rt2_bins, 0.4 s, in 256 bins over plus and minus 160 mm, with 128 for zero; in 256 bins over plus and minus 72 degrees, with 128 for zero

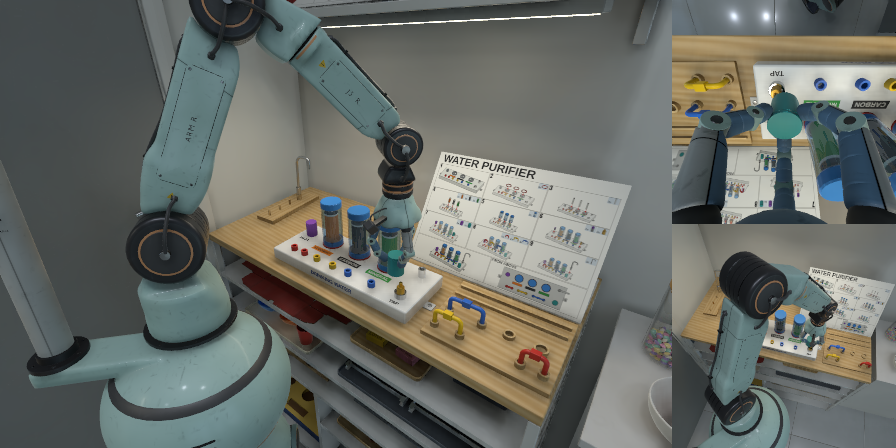R 51 -416 138, 1 -1 -100, 98 20 0, 30, tips 0 -22 146, 20 13 145, -21 12 146. Base. Camera -599 -226 591, 87 -9 -48, -13 -99 -5

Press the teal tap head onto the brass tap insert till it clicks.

0 122 123 120 128 128 128 227 128 122 133 136 131 136 122 131 137 128 128 128
